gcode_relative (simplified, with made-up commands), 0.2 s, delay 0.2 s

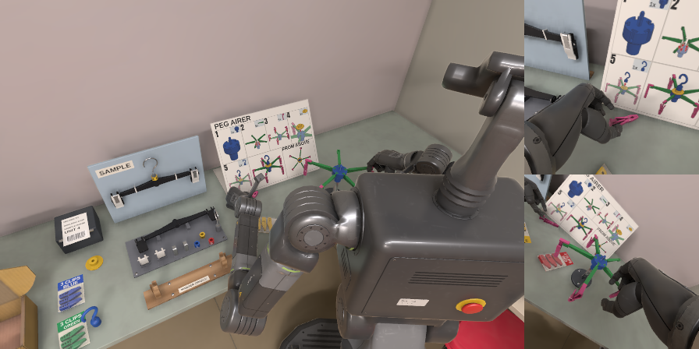R 411 -51 993, 19 8 -98, 79 58 20, 19, tips 15 23 124, 15 71 126, 7 44 74, -10 40 66, -22 39 60. L 436 382 844, 58 -33 -74, -50 -87 0, 21, tips 15 -22 124, 15 -72 125, 6 -44 74, -10 -40 66, -22 -39 59. Base. Camera -364 306 1709, 73 2 -68, 4 -100 1

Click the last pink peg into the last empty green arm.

T1 G91 G1 X0.0 Y0.0 Z0.0 A0.0 B0.0 C0.0 S19.7
T2 G91 G1 X0.7 Y-0.8 Z-0.8 A0.0 B0.0 C0.0 S20.7
